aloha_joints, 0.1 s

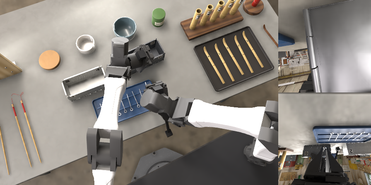R joints 43 16 117 12 119 43, 411 -51 64, 71 -1 -70, 12 99 11, 10. L joints 31 65 46 19 40 -38, 555 -126 59, 3 -91 -42, 100 0 8, 4. Camera 231 86 924, 25 -12 -96, -44 -90 0
[0.539, 1.137, 0.807, 0.330, 0.705, -0.664, 0.05, 0.750, 0.271, 2.033, 0.207, 2.082, 0.742, 0.14]

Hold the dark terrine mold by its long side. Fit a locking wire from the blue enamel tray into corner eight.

[0.539, 1.124, 0.820, 0.369, 0.681, -0.711, 0.00, 0.687, 0.213, 1.975, 0.306, 2.007, 0.812, 0.08]
